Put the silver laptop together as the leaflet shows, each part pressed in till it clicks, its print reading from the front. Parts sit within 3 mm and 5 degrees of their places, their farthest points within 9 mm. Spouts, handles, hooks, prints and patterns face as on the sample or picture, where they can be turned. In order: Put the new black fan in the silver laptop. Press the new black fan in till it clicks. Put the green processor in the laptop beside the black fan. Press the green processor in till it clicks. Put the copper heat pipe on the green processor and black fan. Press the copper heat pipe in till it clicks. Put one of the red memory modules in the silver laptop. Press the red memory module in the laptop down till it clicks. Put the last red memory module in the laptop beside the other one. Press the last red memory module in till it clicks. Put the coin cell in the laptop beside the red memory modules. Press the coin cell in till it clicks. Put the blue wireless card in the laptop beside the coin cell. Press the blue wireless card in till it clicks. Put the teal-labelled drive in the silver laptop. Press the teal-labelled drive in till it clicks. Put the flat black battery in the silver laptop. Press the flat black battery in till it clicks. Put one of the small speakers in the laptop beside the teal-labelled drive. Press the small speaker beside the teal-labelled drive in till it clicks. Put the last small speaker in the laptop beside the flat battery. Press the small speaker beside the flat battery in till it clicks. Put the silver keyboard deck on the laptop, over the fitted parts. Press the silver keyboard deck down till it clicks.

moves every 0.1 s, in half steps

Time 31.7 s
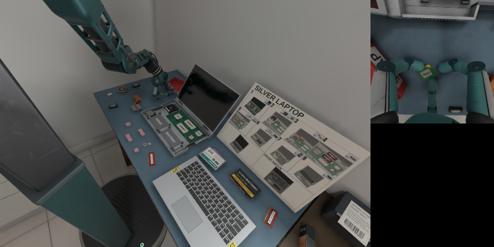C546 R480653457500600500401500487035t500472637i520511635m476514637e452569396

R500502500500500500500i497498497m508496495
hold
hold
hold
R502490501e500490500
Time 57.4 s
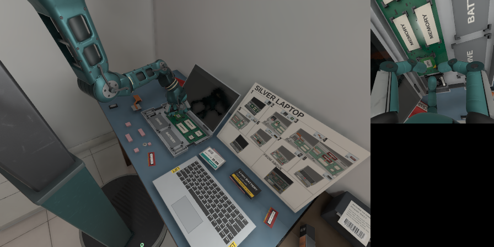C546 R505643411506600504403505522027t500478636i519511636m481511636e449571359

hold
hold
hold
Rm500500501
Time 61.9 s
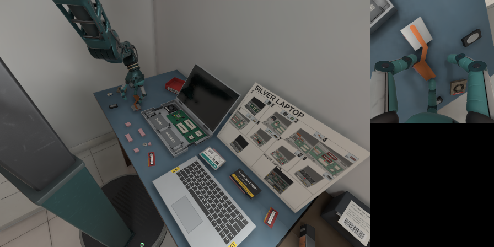C546 R445646442482598490414489550073t500455652i539522653m461522652e443559398

R504500501t500508500i493496500m507496500
R506502502t500512500i489494500m510494500
Rt500512500i489494500m510494500
R502500501t500502500i489494500m499500500
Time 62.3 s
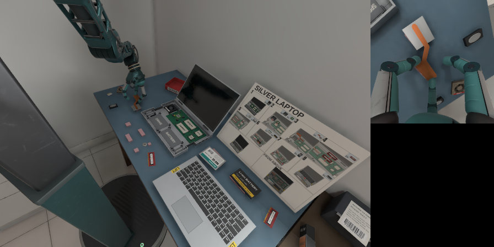C546 R446646442482598490414489550056t500463653i528516653m466519653e443558398

Rt500504498i496498498m507496498
Rt500509497i493496496m513492496
Rt500514496i490494494m519489494
Rm518490494
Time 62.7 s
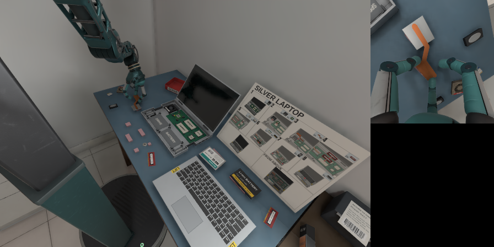C546 R446646442482598490414489550047t500463652i519511648m468519652e443558398

Rt500516495i492496497m519489493
hold
R500500500t500515496i498499500
R500496500
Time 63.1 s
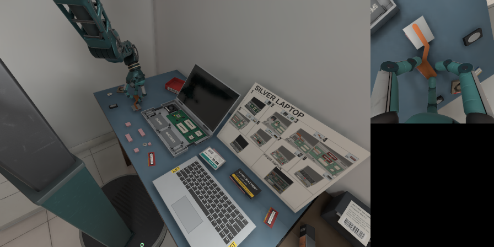C546 R446645442482598490414489550039t500467651i514508647m470517651e443558398

R500490500t500509498i506503503m511494497
R500478497t500509498i503502502m512493497
R506466499501500498500t500510497i501501501m513493496
R533468492504500498500t500511497i498499499m514492496
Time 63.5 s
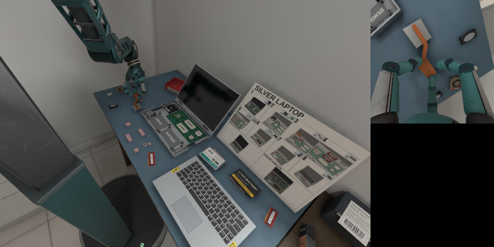C546 R447641442483598490414490550040t500467652i517510649m471517652e443560395

R565478486508498499500t500512496i496498498m515491494
R596488479510498500500t500513496i496498498m516491494
R612492477511496498500
R620498473507496498500
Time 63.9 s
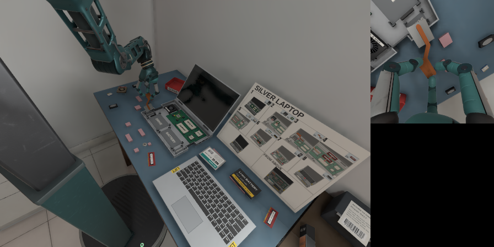C546 R467638438483599497413486547037t500469652i513508647m470517652e449564386

R622500474503494500500
R623504472499494502500
R618506473496492502500
R605508476493492502500
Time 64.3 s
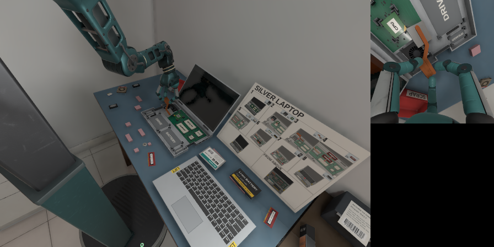C546 R492639432481598495411485543037t500469652i513507647m470517652e458564384

R586510482493494502500
R550516490
R516518495
R500514497
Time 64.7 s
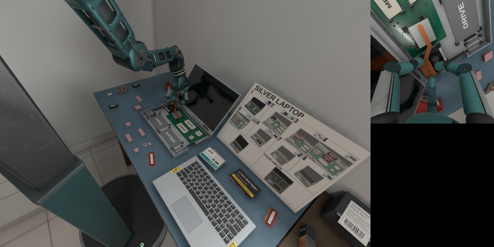C546 R501642430480598493410485542037t500470652i513507647m470518653e465561388

R497510498498500499500
hold
hold
hold
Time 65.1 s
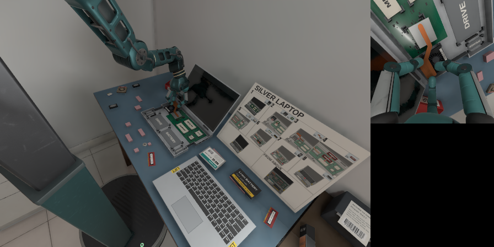C546 R501643430480598492410485542037t500470652i513507647m469518653e465560389

R497494498
R498482499497498500500
R500468500485492496500
R503458502475486494500
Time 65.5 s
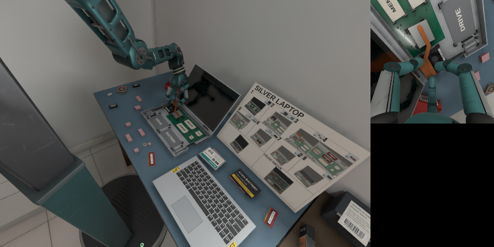C546 R501638430482597485409489539037t500470652i513507647m470517653e465560390

R502468504478488496500
hold
hold
R500500500
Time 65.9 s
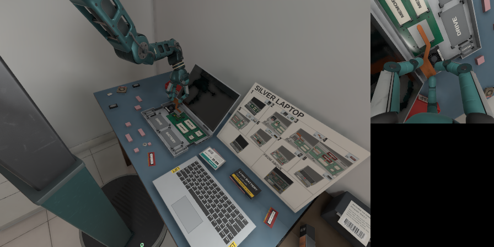C546 R501636430484596477407493537037t500469652i513507647m470517653e466558394

hold
hold
hold
R500510500e498512499
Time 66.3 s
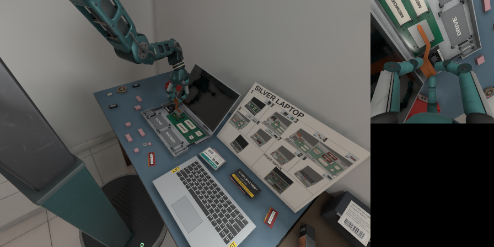C546 R501636430484596478407493537037t500469652i513507647m470517653e466557394

R500526500e498528499
R498536499e498540499
R500534500e498536499
R500522500e498524499
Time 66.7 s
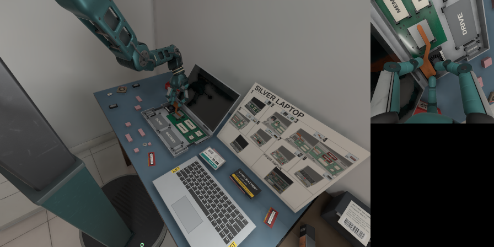C546 R501643430483596478407493537037t500469652i513507647m470517653e466564394

hold
hold
hold
hold
hold
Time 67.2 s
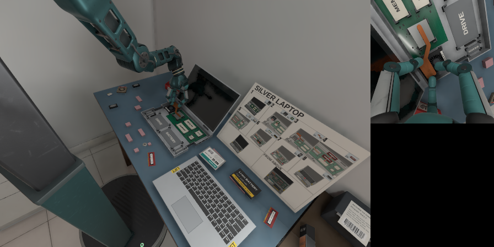C546 R501643430484596478407493537037t500469652i513507647m470517653e466565394

R502502501505500504500
R500504500510500507500
R501504498510500507500
R500506500506500505500
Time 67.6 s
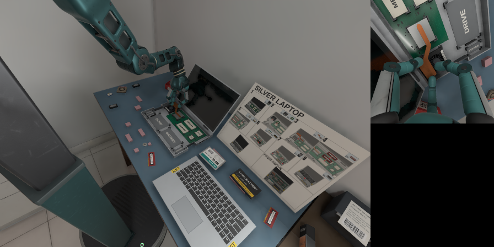C546 R501644430480596482408487536037t500469652i513507647m470517653e466566392

R500506500
R500506500
R500504500
R500504500
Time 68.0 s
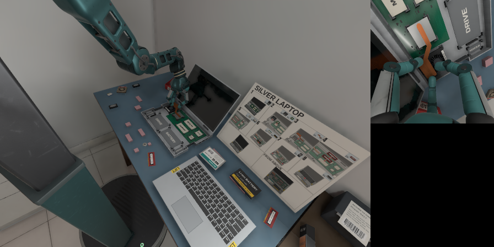C546 R501645430479596483408486536037t500469652i513507647m470517653e466566392

hold
hold
R500500500
hold
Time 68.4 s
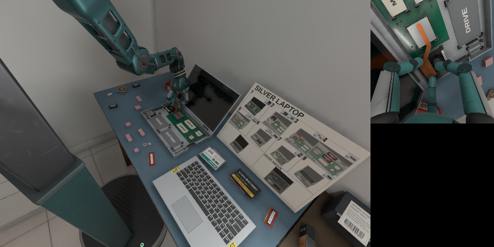C546 R501645430479596484408486536037t500469652i513507647m470517653e466566392

hold
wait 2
Rt500508497i503502502m514492495
Rt500501499i511507504m506497498
Rt500495501i518510506m499501500
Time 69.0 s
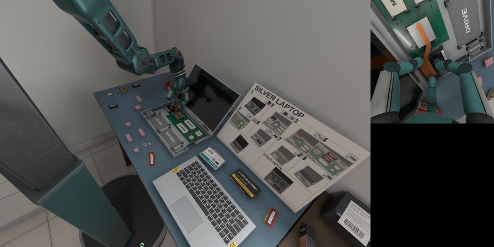C546 R501645430479596483408486536039t500469652i516509648m470517653e466566392

Rt500494501i517510504m497502500
Rt500493501i511506502
Rt500495500
Rt500499500
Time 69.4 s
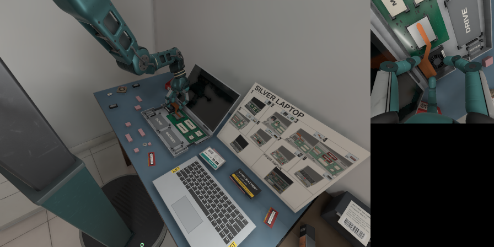C546 R501645430479596483408486536058t500461653i532518652m468519653e466566392

hold
R500494500
R500488500
R498488499
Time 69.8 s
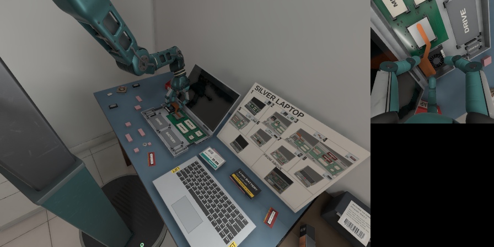C546 R501643430479596484408486536058t500462653i532519652m468519653e466567391

hold
hold
hold
R505494484501502498500t500505500i497498500m504498500
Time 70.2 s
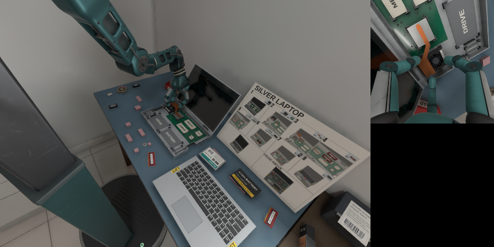C546 R501643430479596484408486536058t500463653i532519652m468519653e466567391

R511490466502504497500t500510500i492495500m509495500
R512494454502504497500t500512500i490494500m510494500
R511500456502504497500t500512500i490494500m511494500
R511506456502506497500t500512500i490494500m511494500
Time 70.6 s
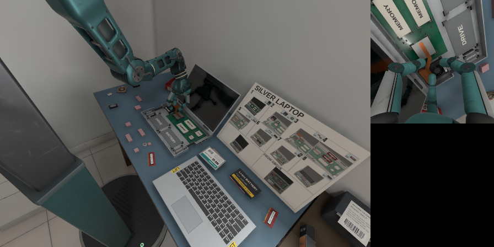C546 R504642421481597486409488539033t500476653i522513652m478513653e463571383

R510508457502506497500t500502499i499499499m502499499
R510512457502504497500t500501499i498499499m502499499
R510512460501504496500t500503500i497498500m503498500
R508510473t500504501i497498501
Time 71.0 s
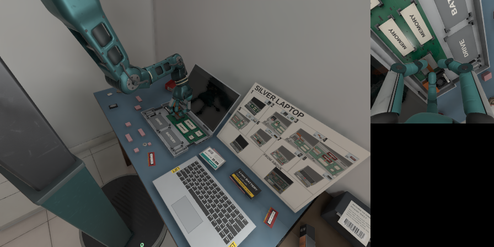C546 R506644413483598488410490542024t500481652i518511652m482510652e461574375

R503510490
R498514499t500501499i499499499m502499499
R497522500t500499500i498499500m501499500
R497528500t500499500i498499500
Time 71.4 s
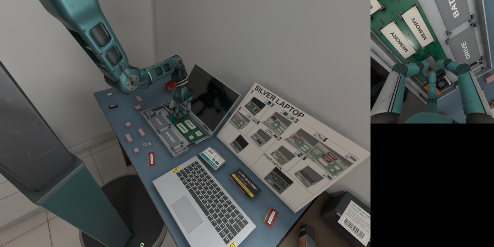C546 R506645412484598488410491542018t500483651i516509652m485508651e461574375

R496530499t500500501i499500500
R497532498m500500501
hold
hold
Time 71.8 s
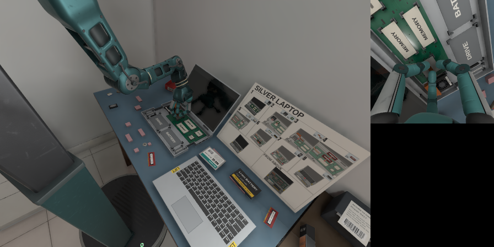C546 R507645412485598489410491542015t500486650i515509652m487508650e461574375

hold
hold
R493518500t500497502m498501502
R493506500t500495502i502501500m497502502
R494492501t500493502i503502500m495503502
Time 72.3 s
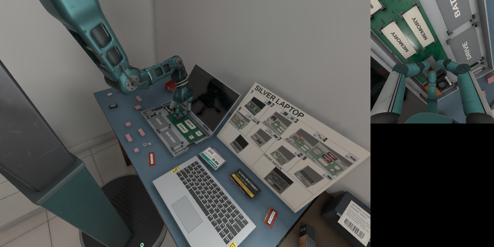C546 R506645412484598488410491542017t500484651i516509652m486508651e461574375

R494478498t500493502i504502501m494503502
R488470493t500494501m495503501
R481472486t500498500
R482482487t500499500m499501500
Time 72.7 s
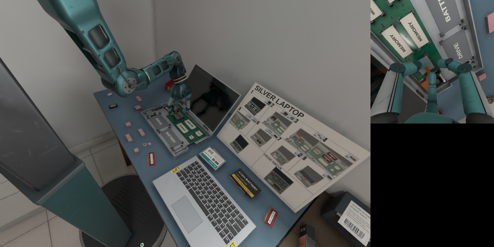C546 R503640411484598488410490542028t500478652i519511653m481511653e459575372

R490492493
hold
hold
hold
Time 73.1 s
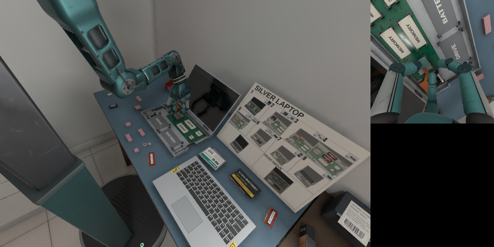C546 R503639410483598488410490542028t500478652i519511653m480511652e458576371

hold
hold
Rt500491503i508505502m493504503
Rt500475505i525515505m475514505
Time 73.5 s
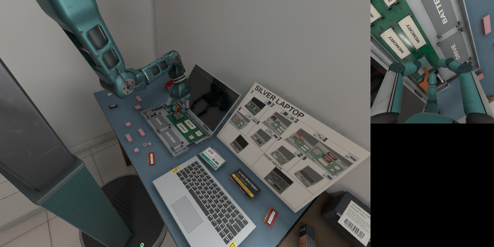C546 R503639410483598488410490542036t500473654i523513654m477513654e458576371

Rt500454504i542525503m458524503
Rt500451499i545526498m455526498
Rt500463495i533519494m467519494
Rt500480495i517510495m483510495
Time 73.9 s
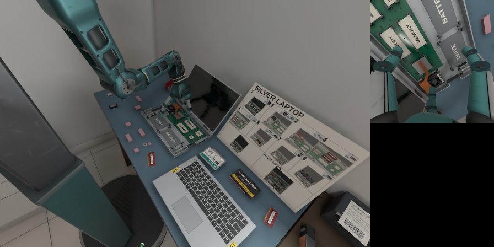C546 R503639410483598488410490542143t500420654i569540654m431540654e458576371

hold
hold
hold
R506496492510512497500t500506500i498499500m502499500
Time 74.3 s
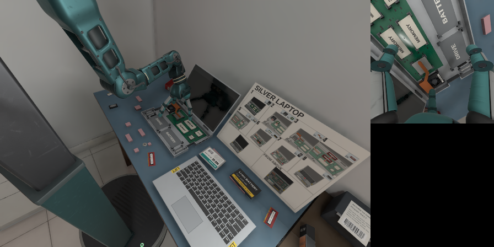C546 R503639410483598489410490542148t500415653i573542653m428542653e458576371

R513494482519526492500t500513500i493496500m507496500
R517494470526536489500i490494500m510494500
R521492466530542487500t500509499i491495499m509495499
R526490462532548487500t500506499i491495499m509495499
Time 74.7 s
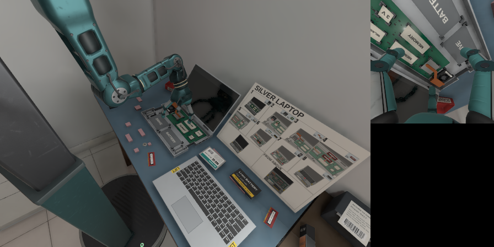C546 R507637405492599511424486563125t500429653i562536653m438536653e454578363

R528490459532552487500t500505500i491495500m509495500
R530490457531554488500t500505500i490494500m510494500
R529490454533556490500t500505500i489494500m511494500
R529488454533558490500t500507500i490494500m510494500
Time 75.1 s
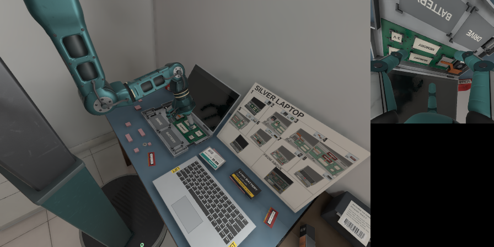C546 R514635396509593535452473583103t500436652i550529652m450529652e447579355

R530488453533560490500t500508500i490494500m510494500
R533488452532560491500t500508500i490494500m511494499
R533488452532560491500t500508500i490494496m510494496
R532488454532560494500t500508500i490494491m510494491
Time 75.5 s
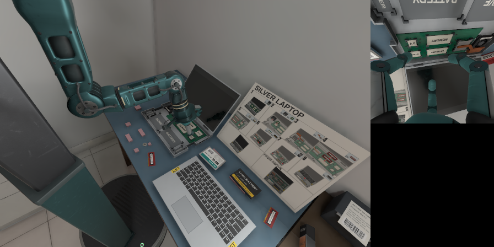C546 R521632387533582547488454588077t500446652i538522651m463522650e440579351

R532488451532562497500t500508500i490494487m511494486
R534488451530562500500t500511496i495497492m504498493
R534488451529560502500t500512492i496498493m504498493
R534486451530560503500t500511489i497498495m502499496
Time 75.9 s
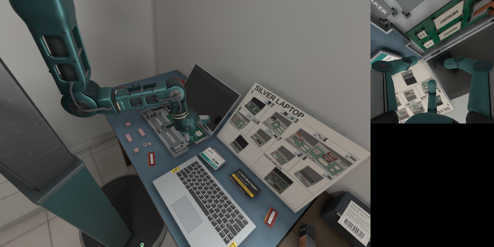C546 R529629376554571545524436573056t500460647i530517639m471517639e437578351

R536486449532560504500t500509489
R537488450531560506500t500504494
R537488450531560508500t500503497
R538488449534560508500t500502497
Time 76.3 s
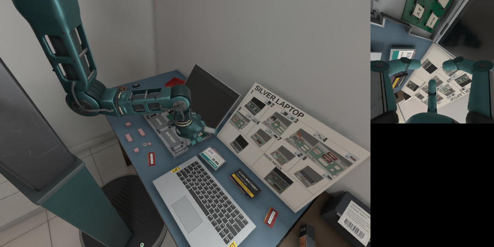C546 R537626365568565534553424538048t500466639i527516636m472516636e440579353

R537490448534558508500t500499503i499500500m501499500
R540488447534560508500t500499501i501500500m500500501
R538490449534560508500t500501499i499500500m501500500
R540490447534558508500i501500500m499500500
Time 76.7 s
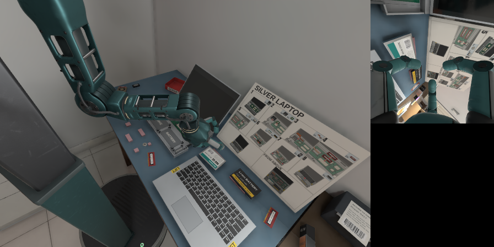C546 R545624354576562518564423493048t500467638i527516636m473516637e447579353

R540490447537558508500
R541490446537560508500
R541492446537560508500
R542492447538560506500
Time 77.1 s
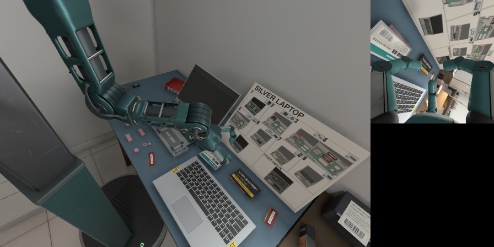C546 R554622342577564502555435447048t500468637i528516636m472516637e455578350

R542492447538560506500
R542492447538558506500
R544494445540558507500
R544496445540560507500
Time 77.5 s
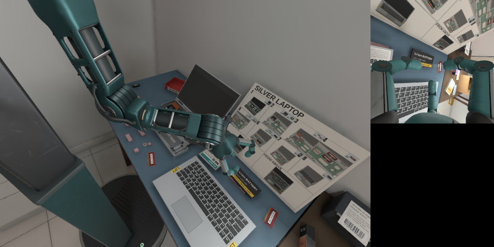C546 R563621330572569488527458413048t500468637i528516636m472516637e463576346

R544496445540560507500
R545494446539558504500
R545494446539558504500
R544496448539558504500
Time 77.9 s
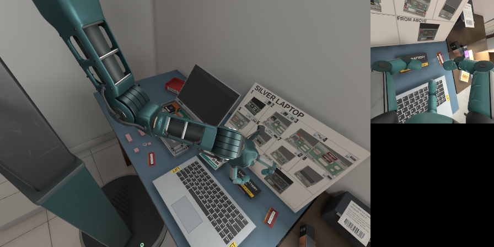C546 R572620318562576481487485402048t500468637i528516636m472516637e473573340

R541498448538558506500
R541498448538556506500
R542496451536554505500
R539496454535550504500
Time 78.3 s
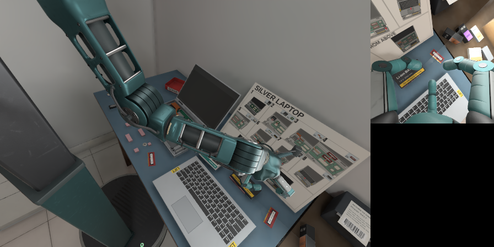C546 R580620308551584480450510414048t500468637i528516636m472516636e482568334

R534496458532546504500
R529498464528540503500
R523498470522532501500
R514498481512518501500
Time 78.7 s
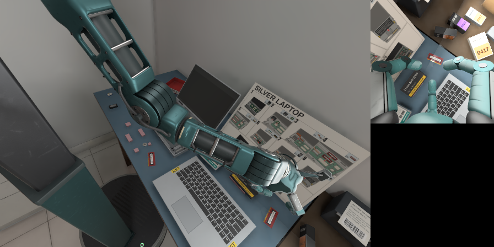C546 R586620301544588484429523434048t500468637i528516636m472516636e490562329

R508498489
R504498495
hold
hold
hold
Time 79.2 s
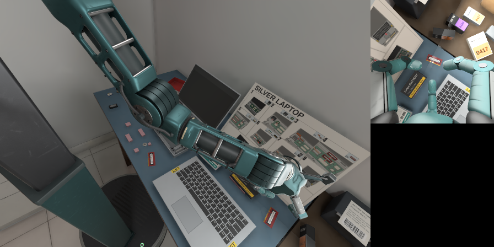C546 R587619300544589484428523434048t500468637i528516636m472516636e491560328

R504480495503514510500
R508458489507530520500
R515440484508542529500
R513434482508548533500
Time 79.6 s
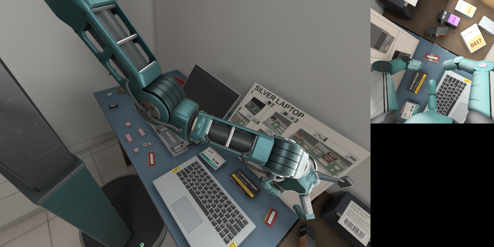C546 R588612297529594481416516449048t500468637i528516636m472516637e497556328

R510428483506552535500
R509426484506552535500
R505432486504548531500
R503444490502542524500
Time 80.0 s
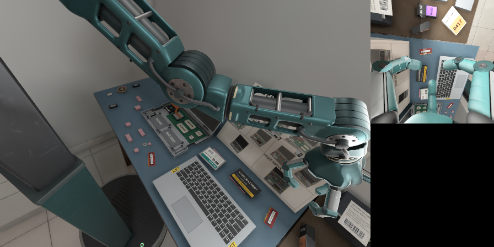C546 R589598294499598480402495483048t500468637i528516636m472516636e511541327

R498468496500526513500
hold
hold
R500500500
